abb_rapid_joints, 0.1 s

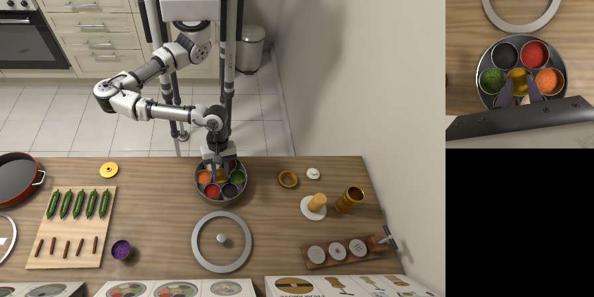R joints 54 88 -86 128 72 -85 -115, 691 78 57, 35 6 -93, 16 -99 0, 28. Torso joints 630. Base. Camera 1132 40 883, -55 5 -83, 6 100 2
MoveAbsJ [54.0,87.8,-86.3,128.0,71.7,-85.2,-115.3], vmax, fine, tool0;
g_MoveTo 27.5;
Set_torso [630.3];
Set_base [0.0,0.0,0.0];

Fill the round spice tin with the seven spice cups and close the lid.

MoveAbsJ [54.0,87.4,-87.1,128.1,70.9,-84.9,-115.3], vmax, fine, tool0;
g_MoveTo 31.3;
